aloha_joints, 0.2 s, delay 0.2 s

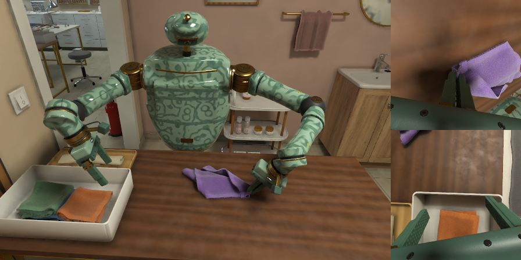R joints 82 36 -49 78 139 -134 -15, 564 -213 181, -5 38 -92, 97 24 4, 100. L joints 82 58 -84 92 138 -92 34, 470 262 34, -19 -46 -87, -32 -81 50, 4. Torso joints 295. Base. Camera 1153 99 686, -86 -5 -51, -6 100 0
[1.425, 1.020, -1.460, 1.609, 2.408, -1.607, 0.599, 0.04, 1.437, 0.627, -0.849, 1.359, 2.431, -2.344, -0.263, 0.91, 0.295, 0.000, 0.000, 0.000]

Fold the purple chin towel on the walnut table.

[1.424, 1.019, -1.459, 1.606, 2.410, -1.608, 0.596, 0.01, 1.439, 0.626, -0.859, 1.374, 2.428, -2.342, -0.248, 0.91, 0.295, 0.000, 0.000, 0.000]
